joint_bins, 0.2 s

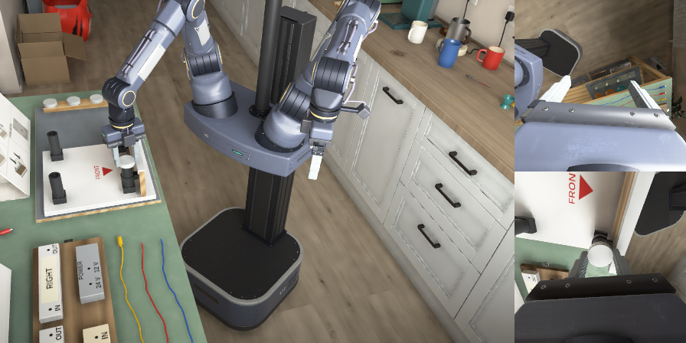R joints -44 50 -44 92 16 53 108, 496 -109 987, 0 0 -100, -95 30 0, 46. L joints 20 0 0 89 -19 84 101, 355 417 1196, 0 0 -100, 87 50 0, 110. Torso joints 584. Base. Camera 1200 805 1879, -65 -42 -63, -60 79 9

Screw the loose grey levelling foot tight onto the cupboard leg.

117 139 107 127 150 134 199 97 128 128 128 128 128 128 128 255 128 128 128 128
